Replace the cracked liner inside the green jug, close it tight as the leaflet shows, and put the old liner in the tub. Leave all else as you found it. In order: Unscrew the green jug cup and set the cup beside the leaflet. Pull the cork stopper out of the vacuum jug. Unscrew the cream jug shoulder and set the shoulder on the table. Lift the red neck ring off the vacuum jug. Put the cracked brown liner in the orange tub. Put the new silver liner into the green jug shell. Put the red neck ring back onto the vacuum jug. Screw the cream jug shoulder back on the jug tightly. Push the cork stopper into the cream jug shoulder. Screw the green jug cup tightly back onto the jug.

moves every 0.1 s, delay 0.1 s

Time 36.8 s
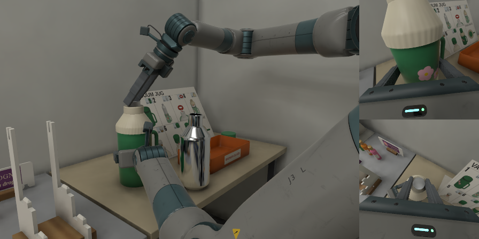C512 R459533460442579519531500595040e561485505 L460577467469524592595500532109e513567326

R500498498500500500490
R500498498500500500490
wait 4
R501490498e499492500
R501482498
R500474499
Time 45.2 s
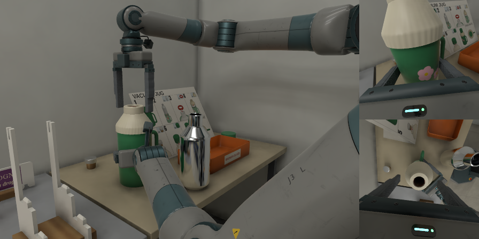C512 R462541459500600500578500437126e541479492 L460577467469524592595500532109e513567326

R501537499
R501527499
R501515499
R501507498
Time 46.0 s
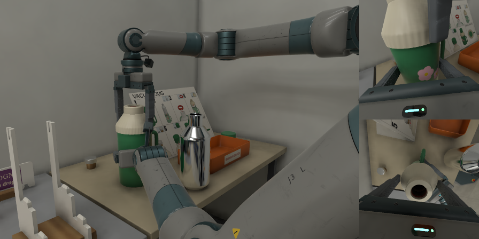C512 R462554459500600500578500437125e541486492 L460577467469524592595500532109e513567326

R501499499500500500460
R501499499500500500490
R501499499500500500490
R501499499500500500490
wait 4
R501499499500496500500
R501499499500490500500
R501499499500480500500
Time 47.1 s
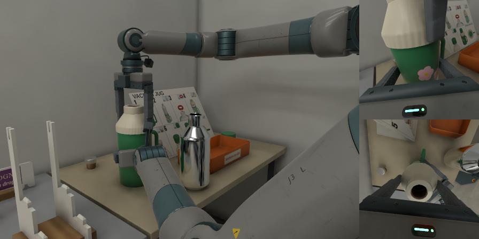C512 R462554459500600500578500437116e541486492 L460577467468524592595500533109e514567326

R501499499500467500500
R501498499501453500500
R501498499501440500500e497497498
R501498499500432500500
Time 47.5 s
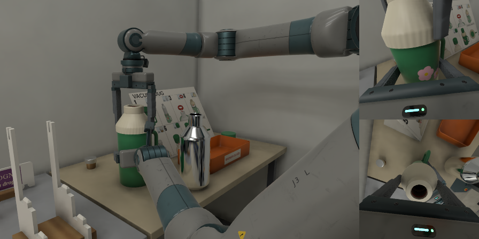C512 R462554459500600500592500461116e541487492 L460577467467524591594500534109e515568327

R500498499500429500500
R500498499500429500500
R500498498500429500500e498499498
R500498498500429500500
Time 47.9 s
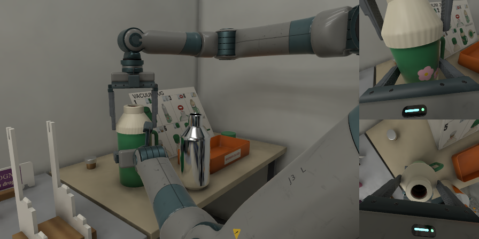C512 R462554459500600500594500535116e541486492 L460577467468524592595500532109e513567326

R500498498500428500500
R500498498500428500500e498499498
R500498498500428500500
R500498498500429501500
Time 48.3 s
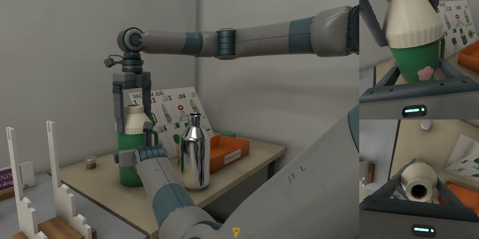C512 R462554459500600500542500591116e541486492 L460577467469524592595500532109e513567326

R500498498500429501500e498497499
R500498498500429500500
R500498498500428500500
R500498498500428500500
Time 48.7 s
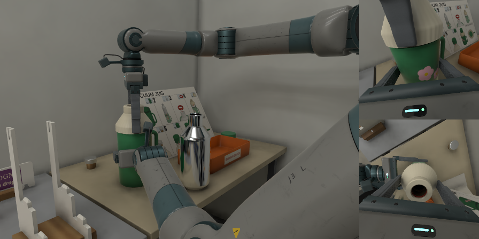C512 R462554459500600500466500594116e541485492 L460577467468524592595500532109e513567326

R501498498500428500500e499499499
R501498498500429500500
R501498498500429500500
R501498498500429500500
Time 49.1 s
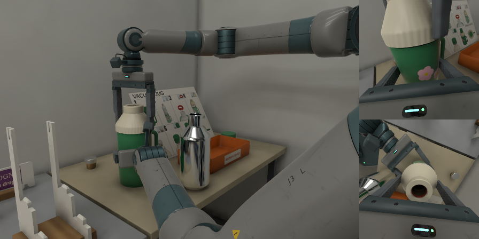C512 R462553459500600500409500542116e541485492 L460577467468524592595500532109e513568326

R501498498500428500500e497499498
R501498498500428500500
R501498498500428500500
R501498498500429500500
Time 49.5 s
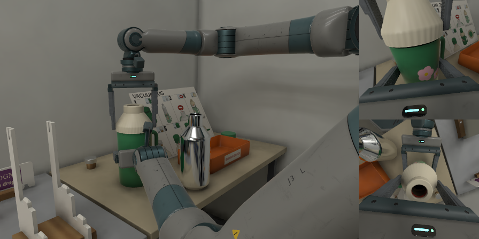C512 R462553459500600500406500466116e541484492 L460577467469524592595500532109e513568326

R501498498500429500500e497499498
R501498498500429500500
R501498498500430500500
R501498498500438500500
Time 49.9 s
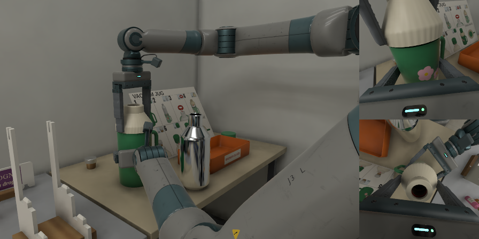C512 R462553459500600500457500409116e541484492 L460577467469524592595500532109e513567326

R501498499500450500500
R501498499500467500500
hold
hold
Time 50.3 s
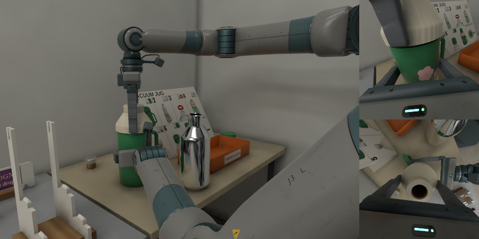C512 R462553459500600500516500401116e541485492 L460577467469524592595500532109e513567326

hold
hold
hold
R501499499500500500512
R501499499500503500500
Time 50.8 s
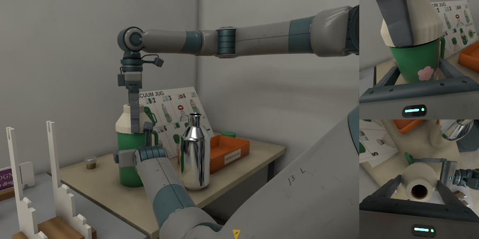C512 R462553459500600500522500402116e541485492 L460577467468524592595500533109e514568326

R501499499500515500500e497497498
R501499498500531500500
R501498499500548500500
R501498498500561500500
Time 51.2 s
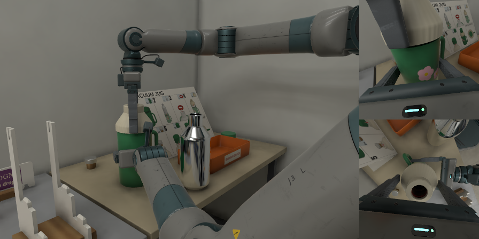C512 R462553459500600500509500400128e541484492 L460577467468524592595500532109e513568326

R501499499500568500500
R501499499500571500500e497500498
R501499499500571500500
R501499499500571500500
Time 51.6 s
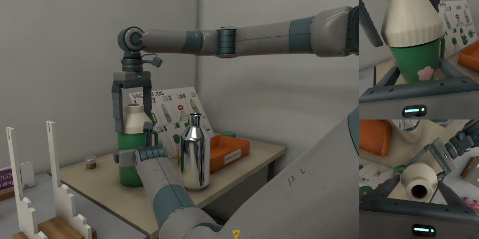C512 R462553459500600500443500418128e541485492 L460577467468524592595500532109e513568326

R501498499500571500500
R500499499500572500500e496502497
R500499499500572500500
R501499498500572500500
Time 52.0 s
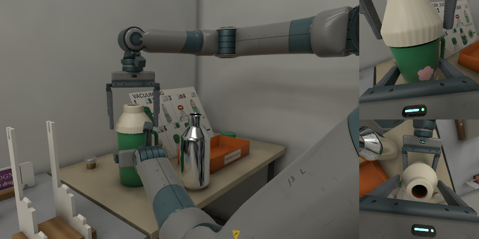C512 R462553459500600500402500482128e541485492 L460577467469524592595500532109e513568326

R501499498500572500500e498501498
R501499499500572500500
R501499499500572500500
R501499499500571500500e497500498
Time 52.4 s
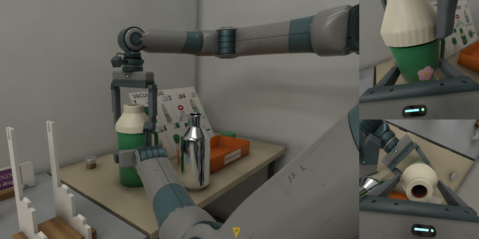C512 R462553459499600500418500558128e541485492 L460577467469524592595500532109e513567326

R501499499500571500500
R500498499500570500500
R501498498500563500500
R501498498500553500500
